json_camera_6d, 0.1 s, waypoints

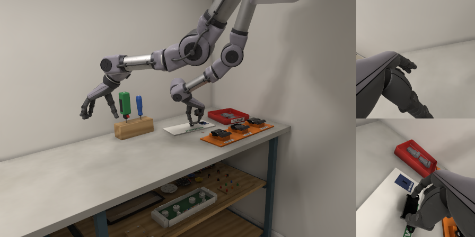R 92 9 1516, 4 96 29, 88 -17 44, 22, tips 15 21 124, 23 73 126, 5 44 66, -12 41 58, -27 39 53. L -299 -13 1123, 3 96 29, 98 2 -19, 96, tips 15 12 123, 26 -105 124, 5 -106 125, -16 -106 122, -40 -102 103. Base. Camera 1298, -3 -96 -29
{"right": {"position": [0.092, 0.009, 1.516], "rotation": [-0.474, -0.238, 0.848, 0.879, -0.173, 0.443], "gripper": 0.022, "thumb": [0.015, 0.021, 0.124], "index": [0.023, 0.073, 0.126], "middle": [0.005, 0.044, 0.066], "ring": [-0.012, 0.041, 0.058], "little": [-0.027, 0.039, 0.053]}, "left": {"position": [-0.299, -0.013, 1.123], "rotation": [0.190, -0.290, 0.938, 0.981, 0.023, -0.191], "gripper": 0.096, "thumb": [0.015, 0.012, 0.123], "index": [0.026, -0.105, 0.124], "middle": [0.005, -0.106, 0.125], "ring": [-0.016, -0.106, 0.122], "little": [-0.040, -0.102, 0.103]}, "base": [0.000, 0.000, 0.000]}

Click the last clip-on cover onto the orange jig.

{"right": {"position": [0.093, 0.004, 1.512], "rotation": [-0.480, -0.237, 0.845, 0.876, -0.175, 0.449], "gripper": 0.008, "thumb": [0.016, 0.031, 0.122], "index": [0.022, 0.064, 0.124], "middle": [0.005, 0.044, 0.063], "ring": [-0.012, 0.042, 0.057], "little": [-0.027, 0.039, 0.053]}, "left": {"position": [-0.299, -0.013, 1.123], "rotation": [0.190, -0.291, 0.938, 0.981, 0.024, -0.191], "gripper": 0.096, "thumb": [0.015, 0.012, 0.123], "index": [0.026, -0.105, 0.124], "middle": [0.005, -0.106, 0.125], "ring": [-0.016, -0.106, 0.122], "little": [-0.040, -0.102, 0.103]}, "base": [0.000, 0.000, 0.000]}
